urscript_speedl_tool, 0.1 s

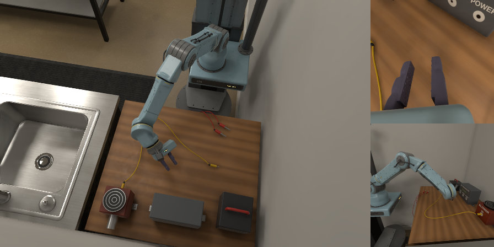R -46 1055 298, 53 57 -63, -76 -1 -65, 28. Base. Camera 1129, 2 90 43, 100 -2 0

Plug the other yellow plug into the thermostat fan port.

speedl(in_tool([0.049, -0.141, 0.106, 0.70, 0.01, -0.41]), a=5)
rq_move(157)
set_base([0.000, 0.000, 0.00])
